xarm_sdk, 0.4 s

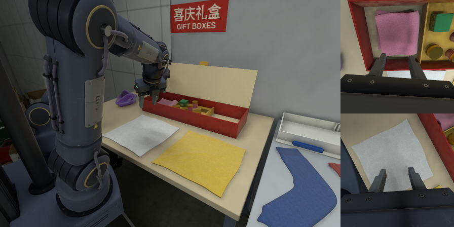R 385 -68 162, 10 43 -90, 97 -22 0, 49. L 606 104 129, 0 0 -100, 7 -100 0, 48. Base. Camera -6 -614 433, 62 65 -44, 72 -70 -3
right.set_servo_cartesian([384.5, -68.0, 161.7, 179.8, -26.2, 77.2])
right.set_gripper_position(375)
left.set_servo_cartesian([605.9, 104.0, 128.6, 180.0, -0.1, 4.1])
left.set_gripper_position(374)
base.move(0.0, 0.0, 0.0)

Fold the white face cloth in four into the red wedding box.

right.set_servo_cartesian([382.2, -88.7, 146.5, 179.4, -20.3, 82.2])
left.set_servo_cartesian([564.3, 106.0, 129.3, 180.0, -0.1, -11.6])
base.move(0.0, 0.1, 0.0)
